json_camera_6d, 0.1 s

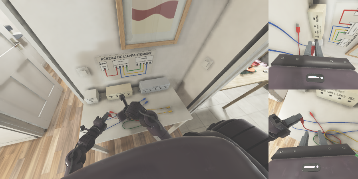R -84 159 596, -41 30 86, 74 -45 51, 31. L -198 187 659, 28 -47 84, 12 -85 -52, 11. Base. Head -18 51. Camera 740, 0 -63 -78
{"right": {"position": [-0.084, 0.159, 0.596], "rotation": [-0.535, -0.844, 0.037, 0.738, -0.446, 0.506], "gripper": 0.031}, "left": {"position": [-0.198, 0.187, 0.659], "rotation": [-0.952, -0.247, 0.181, 0.121, -0.846, -0.519], "gripper": 0.011}, "base": [0.000, 0.000, 0.000], "head": [-0.315, 0.890]}

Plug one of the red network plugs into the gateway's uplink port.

{"right": {"position": [-0.115, 0.173, 0.591], "rotation": [-0.576, -0.817, -0.009, 0.679, -0.485, 0.552], "gripper": 0.031}, "left": {"position": [-0.197, 0.192, 0.646], "rotation": [-0.945, -0.252, 0.207, 0.074, -0.783, -0.618], "gripper": 0.000}, "base": [0.000, 0.000, 0.000], "head": [-0.315, 0.890]}
